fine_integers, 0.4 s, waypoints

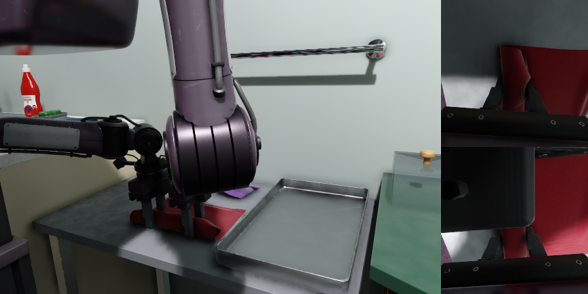R 338 -51 735, 5 0 -100, 100 -3 5, 36. L 337 61 734, 5 1 -100, 100 -3 5, 35. Base. Camera -257 -432 1104, 86 44 -25, 44 -90 -4
33807,-5127,73492,22311,21654,512,3589,33726,6050,73369,22396,21634,596,3514,0,0,0

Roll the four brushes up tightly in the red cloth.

33853,-5121,73481,22555,21888,-6,3583,33787,6059,73371,22619,21846,62,3508,67,72,-1
